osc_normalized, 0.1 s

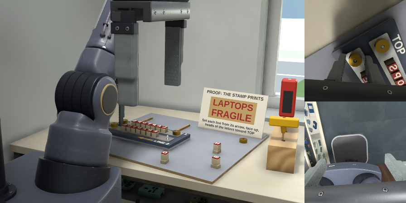R 363 -98 338, 0 0 -100, 0 -100 0, 110. L -95 578 47, 0 -1 -100, 69 72 -1, 35. Base. Camera 553 -505 427, -41 88 -24, 90 43 1

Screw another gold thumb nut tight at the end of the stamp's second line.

[0.000, 0.000, 0.000, 0.000, 0.000, 0.000, -1.00, 0.000, -0.003, 0.002, 0.003, 0.013, 0.347, 0.36, 0.000, 0.000, 0.000]
